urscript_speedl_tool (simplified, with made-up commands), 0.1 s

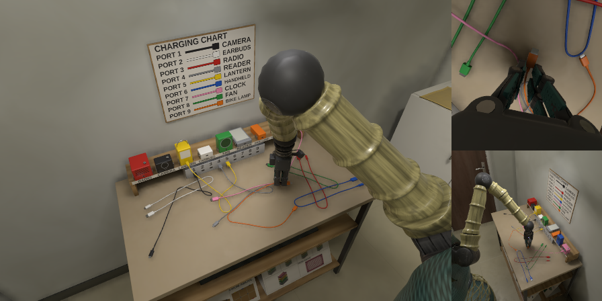R 182 807 754, 0 100 -1, -11 -1 -99, 15. Base. Camera 852, -4 64 76, 100 5 0

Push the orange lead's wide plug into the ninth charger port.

speedl(in_tool([-0.024, -0.089, -0.079, 0.02, 0.05, -1.39]), a=5)
rq_move(255)
set_base([0.000, 0.000, 0.00])
